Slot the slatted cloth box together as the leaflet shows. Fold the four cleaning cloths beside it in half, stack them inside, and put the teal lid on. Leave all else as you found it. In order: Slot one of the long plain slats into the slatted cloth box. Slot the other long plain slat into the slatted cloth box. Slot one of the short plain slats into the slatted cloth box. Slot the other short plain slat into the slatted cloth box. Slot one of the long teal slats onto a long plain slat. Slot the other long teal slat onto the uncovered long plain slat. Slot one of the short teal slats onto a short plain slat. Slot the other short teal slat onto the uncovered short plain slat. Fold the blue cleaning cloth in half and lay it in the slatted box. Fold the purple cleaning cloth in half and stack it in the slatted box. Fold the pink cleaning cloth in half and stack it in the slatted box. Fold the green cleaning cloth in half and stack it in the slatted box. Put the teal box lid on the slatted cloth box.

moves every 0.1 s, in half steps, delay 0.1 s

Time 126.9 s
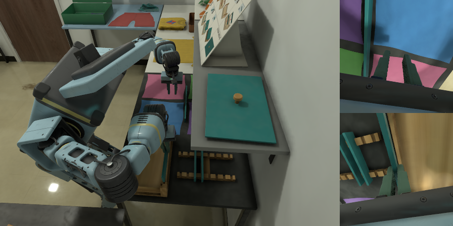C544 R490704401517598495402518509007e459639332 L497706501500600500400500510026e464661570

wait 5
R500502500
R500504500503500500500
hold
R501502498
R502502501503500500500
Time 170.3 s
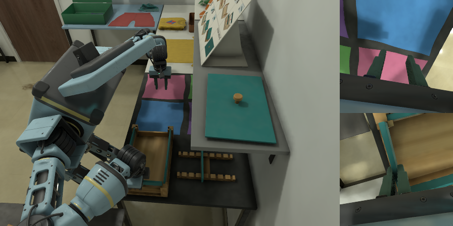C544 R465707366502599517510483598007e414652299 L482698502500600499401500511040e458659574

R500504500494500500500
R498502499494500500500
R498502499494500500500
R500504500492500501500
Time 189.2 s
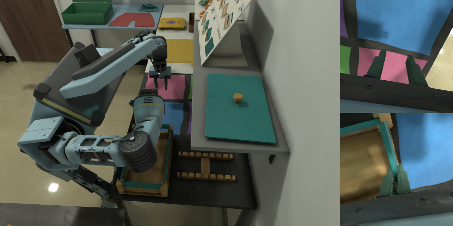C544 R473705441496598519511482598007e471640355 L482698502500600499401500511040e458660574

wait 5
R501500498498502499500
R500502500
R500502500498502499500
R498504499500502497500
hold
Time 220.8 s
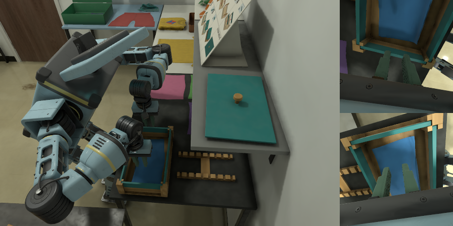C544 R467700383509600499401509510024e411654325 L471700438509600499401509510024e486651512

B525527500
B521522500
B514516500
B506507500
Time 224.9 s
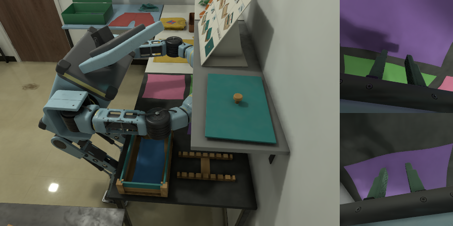C544 R548718444500600500400500510036e483661403 L552719497500600500400500510036e501664556

R501500498500500500500
R500500500
L501502498
R500504500 L500506500
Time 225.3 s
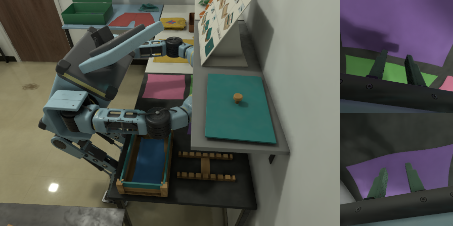C544 R548718443500600500400500510036e483661403 L553719498500600500400500510036e501664556

R500510500 L500510500
R498518499 L500516500
R500522497 L500522500
R500524497 L499524502
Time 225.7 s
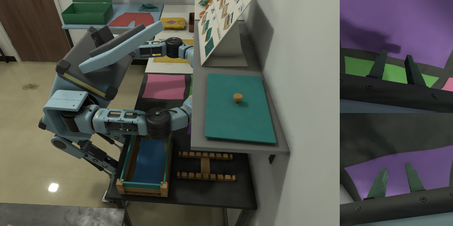C544 R548720443500600500400500510036e483662403 L553721497500600500400500510036e501665556

R498524499 L500522503
R497520497 L502518501501498498500
R500514497 L502512501
L500506500500500500500
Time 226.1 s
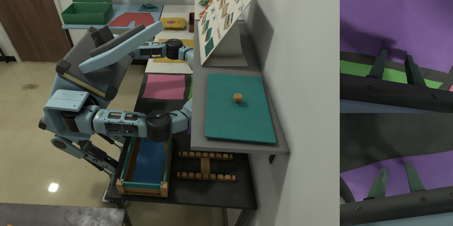C544 R548725443500600500400500510036e483665403 L553725498500600500400500509036e501667556

hold
hold
hold
R500502500
R500504500 L500504500
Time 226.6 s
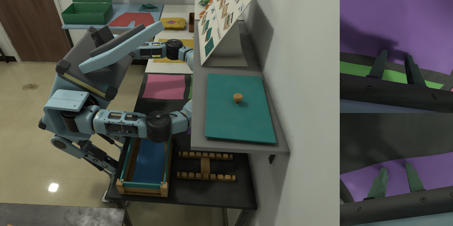C544 R548726443500600500400500510036e483666403 L553726498500600500400500509036e501668556

R500506500 L500506500
R500506500 L500508500
R500508500 L500506500
R500508500 L500506500
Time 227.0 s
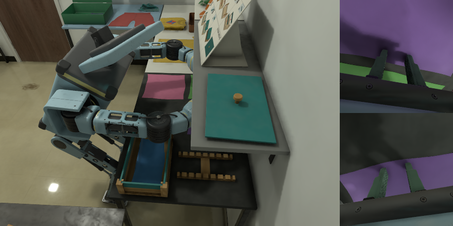C544 R548727443500600500400500510036e483666403 L553728498500600500400500509036e501668555

R500506500 L500508500
R500508500
hold
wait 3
R500508500502500501495 L500508500500500500495
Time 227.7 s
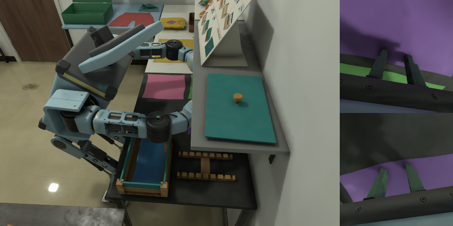C544 R548727443500600500400500510035e483666403 L553728498501600500400501509036e501668555

hold
hold
hold
R498508499499500502494 L500506500500500500494
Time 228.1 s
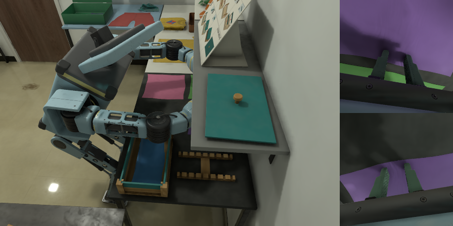C544 R548727443500600500400500510031e483666403 L553728498501600500400501509032e501668555

hold
hold
L502508501
R499508502502500501495 L502508501500500500495
hold
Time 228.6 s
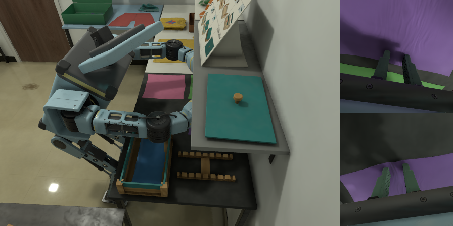C544 R548727443500600500400500510026e483666403 L553728498501600500400501509026e501668556

hold
hold
R498510499499498502494 L503506500500500500494
hold
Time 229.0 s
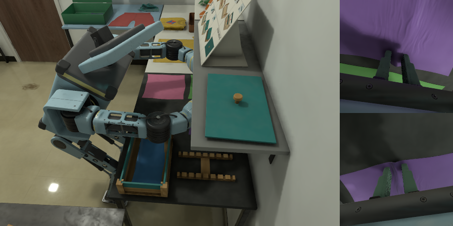C544 R548727443500600500400500510017e483666403 L553728498501600500400501509017e501668556

R500508500 L502508501
hold
R500508500502500501494 L502508501500500500494
hold
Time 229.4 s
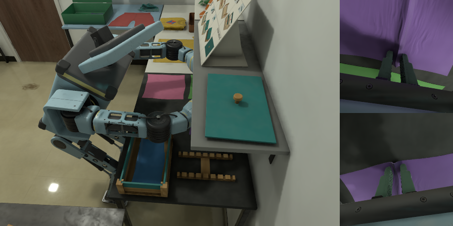C544 R548727443500600500400500509011e483666403 L553728498501600500400501509011e501668555

hold
hold
R500508500500500500497 L502506501500500500497
R500508500500500500504
R498508499499500502509 L502508501
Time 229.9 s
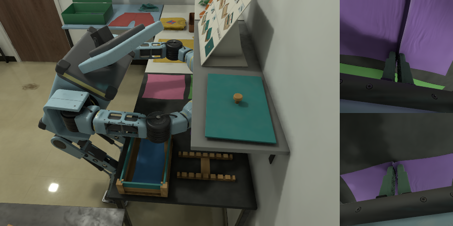C544 R548727443500600500400500509007e483667403 L553728498501600500400501509007e501668556

hold
R500508500502500501495 L502508501500500500495
hold
hold
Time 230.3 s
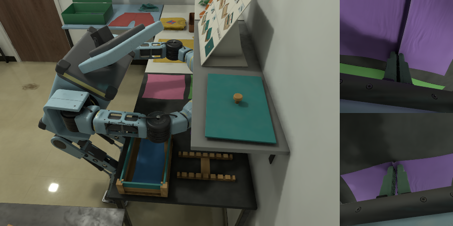C544 R548727443500600500400500509006e483667403 L553728498501600500400501509003e501668556

hold
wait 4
R500504500498500499500 L500502500
R498498499498500496500 L500496500500500497500
R498488499499502492500 L499486502499500492500
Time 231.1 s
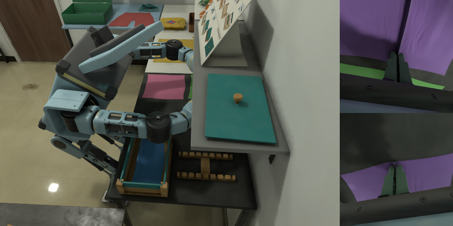C544 R548727443501600500400501509002e483666403 L552728498501600500400501510003e501668556

R496478499498502487500 L497476500498500487500
R492470501499500483500 L493470502497500482500
R490468499497500479500 L490468502497500479500
R486468501498500475500 L486468501498500475500
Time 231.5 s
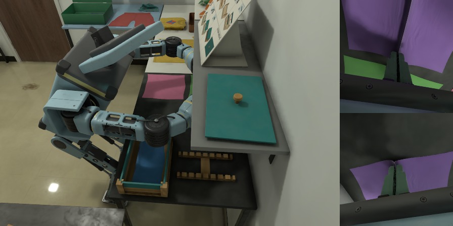C544 R547722443512599499401512510002e482664396 L551722498512599499401512510003e500666561

R482468500498500472500 L482468503498498472500
R476468500497500473500 L476468503497500473500
R472468502495500475500 L473466503498500475500
R465468504497500476500 L465468504500500476500
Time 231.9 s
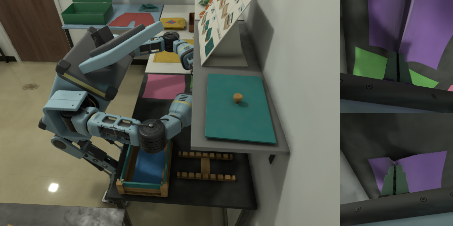C544 R542715443532595496406532509002e479659386 L547715498532595496406532509003e497663570

R458468503498500477500e484474467 L458468506498500477500
R455466503499500480500 L455466506499500480500
R452464503499500483500 L454464505499500483500
R452462503 L454460505
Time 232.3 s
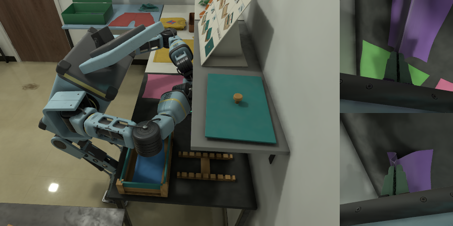C544 R533707444548588495413548508002e475654379 L537707499547588495412548509003e494660577

R451458502 L451458505
R449456503499500504500 L449458506502498504500e495470506
R449456503499500507500 L449456506500498506500e493466508
R452454503499500507500 L451454505501500508500
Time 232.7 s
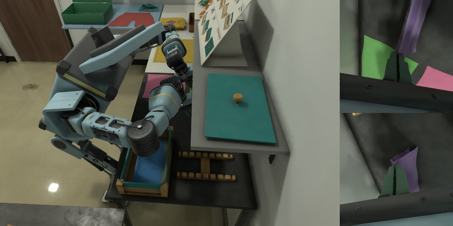C544 R521698446548587495413549508002e473649375 L526698500548587496413549508003e493656580

R455450503499502510500 L454450505502500510500
R458448503499502513500e492464501 L458448506502500513500
R462446504501500514500e490462502 L462444504502500513500
R466448502501500514500 L468448504502500513500
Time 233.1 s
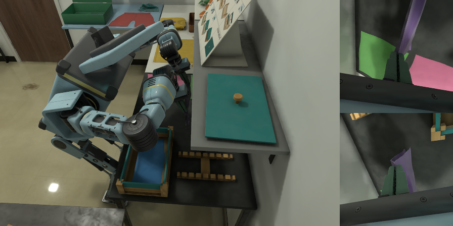C544 R512686447542591496410542509002e471642375 L516686501542591496410542508003e491649580

R472456502501500511500 L472456502502500513500
R480468501501500508500 L479468503502500510500
R486476501499500507500 L487478502500500506500
L493488502500500503500
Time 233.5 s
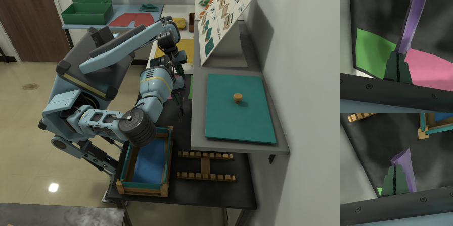C544 R506677447534594497407535509002e469637376 L511678502535594497407535509003e491643579

hold
L500500500
hold
hold
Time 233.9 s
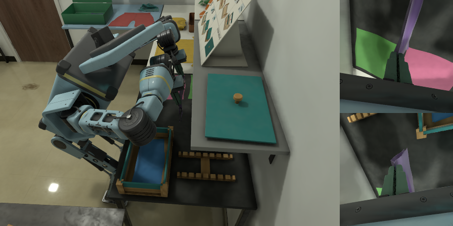C544 R505677447533594496406534509002e469636376 L510676502534594497406534509003e491643579

hold
hold
hold
hold
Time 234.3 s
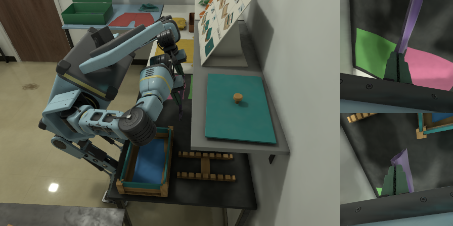C544 R505677447534594496406534509002e469636376 L510676502534594497406534509003e491643579

hold
hold
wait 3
B499499500
B492494500
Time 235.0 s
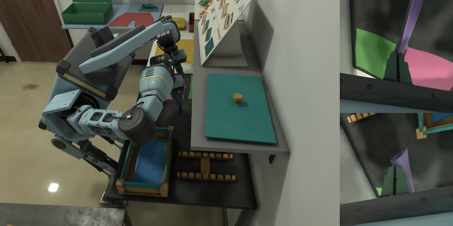C544 R505677447534594496406534509002e469636376 L510677502534594497406534509003e491643579

R498498499 B482486500
B473478500
B467473500
B464471500
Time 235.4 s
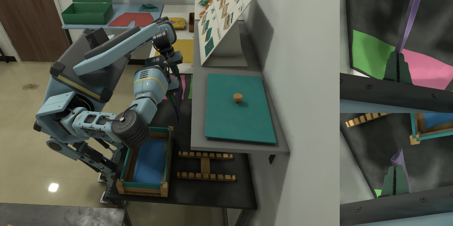C544 R498677443533594496406533509002e462636372 L503677498534594496406534509003e483643575

B464472500
B469476500
B478483500
B489491500
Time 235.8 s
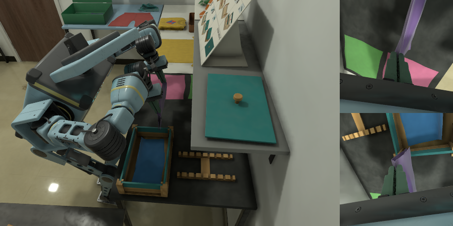C544 R480676433534594497406534509002e445636362 L485676487534594497406534509003e466643565

hold
hold
hold
hold
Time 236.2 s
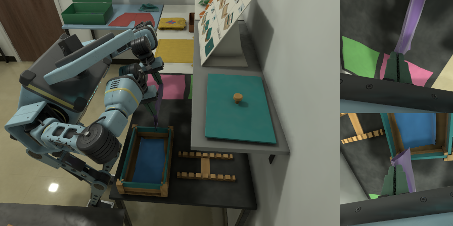C544 R478676431533594496406534509002e441636360 L483677486534594497406534509003e463643563

hold
hold
hold
R500500500 L500500500
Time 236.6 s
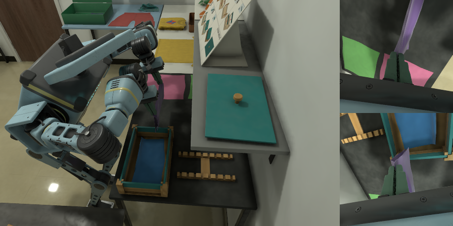C544 R478676431534594496406534509002e442636360 L483677486534594497406534509003e463643563

hold
hold
hold
R501500490 L502500491
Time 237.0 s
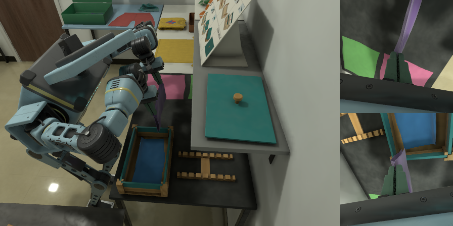C544 R478676431534594496406534509002e442636360 L482677486534594497406534509003e463643563

R503500479 L501500480
R506500466 L503500466
R507498456 L508498457
R506498447 L509498447
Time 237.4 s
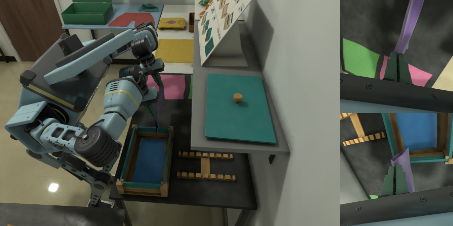C544 R478676427534594496406534509002e440637357 L483676481534594497406534509003e465642559

R507498440 L509498441499500502500
R509498438500500503500 L509500438
R509498438 L509500438
R510498437500502500500e465508458 L509498438502502501500
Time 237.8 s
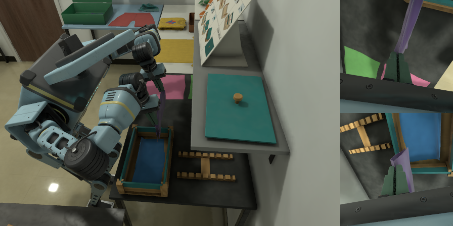C544 R480676414533594497406533509002e434640347 L485676469533594497406533509003e469641546

R507500437500502500500e463504463 L509498438
R504500437 L506500439
R504500437500500503500 L503502439499500502500
R501500438 L500502439
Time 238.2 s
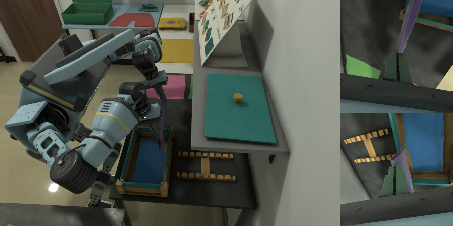C544 R481676401532595497406532510002e426642339 L487676455532595497406532510003e471639533

R500502436 L500502439500500503500
R500502436499500502500 L500502439
R500502439499500504500 L500502439
R500502445 L500502445500500503500
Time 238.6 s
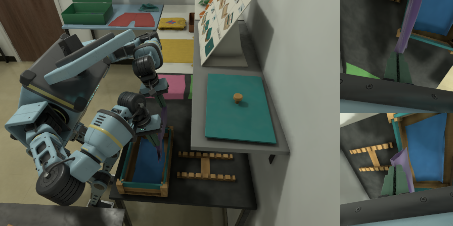C544 R482676387531595497405531510002e418645332 L487677441530595497405530510003e472639519

R501502450 L501502453
R500500463e475498486 L501502466
R500500476e485498493 L500500476e493492481
R499498489e491500495 L499500489
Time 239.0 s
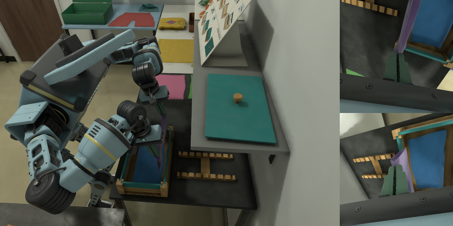C544 R482677376529596497405530510002e412647328 L487677431529596497405529510003e470639508

hold
R500500500
hold
hold
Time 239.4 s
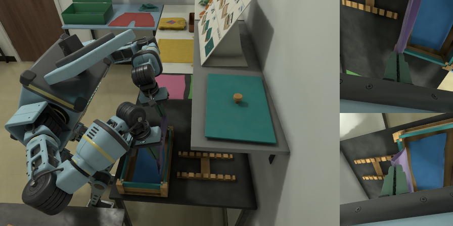C544 R481676374530595497405530510002e411647327 L487677429529596497405529510003e469638507

hold
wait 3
R500506500 L502506501
R501514498500500503500 L502512501
R501522498 L500520500
